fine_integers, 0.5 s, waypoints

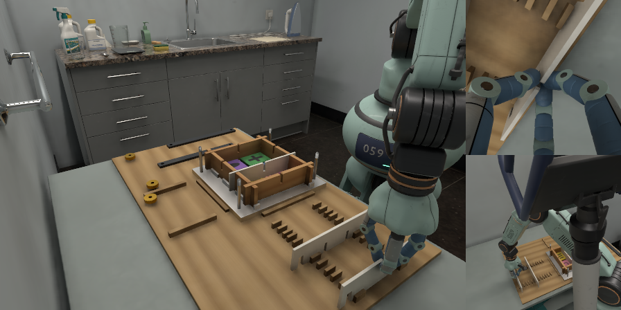R 466 151 58, -1 1 -100, 25 97 0, 1, tips 0 -12 147, 6 4 146, -6 4 146. Base. Camera 900 217 446, -64 -61 -46, -69 73 -1
46554,15097,5769,-3950,-31097,-87,145,0,-1153,14661,585,428,14584,-605,425,14597,0,0,0

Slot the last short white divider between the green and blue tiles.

45733,12289,11990,-4090,-31105,91,0,0,-90,14134,-528,-320,13873,537,-424,13766,4,24,0
